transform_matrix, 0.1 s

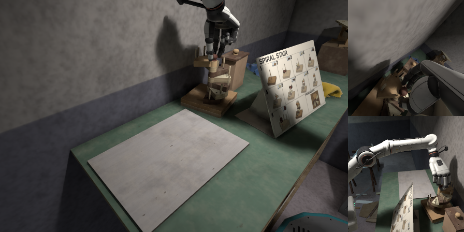R 767 -189 1084, -1 0 -100, -11 -99 0, 36, tips 21 38 176, 34 95 178, 9 95 178, -14 57 94, -31 56 84. Base. Camera 525 635 1349, 38 -73 -56, -89 -46 -1
matrix: 0.994 -0.110 -0.010 0.767 -0.110 -0.994 -0.002 -0.189 -0.010 0.003 -1.000 1.084; gripper: 0.036; thumb: 0.021 0.038 0.176; index: 0.034 0.095 0.178; middle: 0.009 0.095 0.178; ring: -0.014 0.057 0.094; little: -0.031 0.056 0.084
base: 0.000 0.000 0.000

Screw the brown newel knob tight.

matrix: 0.993 0.116 -0.010 0.765 0.116 -0.993 -0.004 -0.188 -0.010 0.003 -1.000 1.086; thumb: 0.022 0.038 0.176; middle: 0.009 0.096 0.178
